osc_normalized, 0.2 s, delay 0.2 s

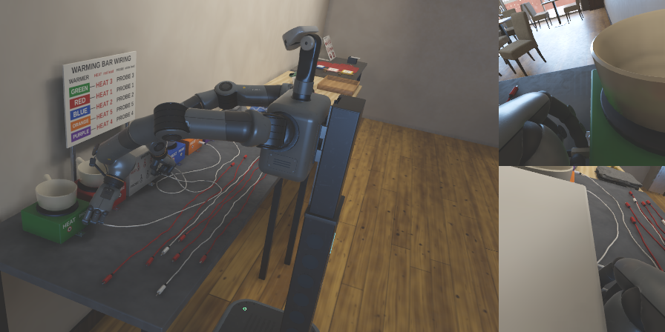R 570 0 34, 33 0 -94, -38 -91 -14, 0, tips 13 37 107, 25 55 110, 6 46 63, -14 43 56. L 578 409 29, 33 8 -94, 37 -93 5, 0, tips 14 -37 107, 25 -55 109, 6 -46 63, -14 -43 57. Base. Camera -207 1378 827, 25 -88 -41, -93 -33 13

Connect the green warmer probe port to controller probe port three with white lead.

[-0.024, 0.000, 0.003, 0.000, 0.000, 0.000, 1.00, -0.041, -0.106, 0.063, 0.006, 0.108, 0.087, 0.000, 0.000, 0.000, 0.000, 0.000, 0.000, -0.020, 0.010, 0.000, 0.000, 0.000, 0.000, 1.00, -0.042, 0.106, 0.062, 0.006, -0.106, 0.085, 0.000, 0.000, 0.000, 0.000, 0.000, 0.000, 0.002, 0.000, -0.002]
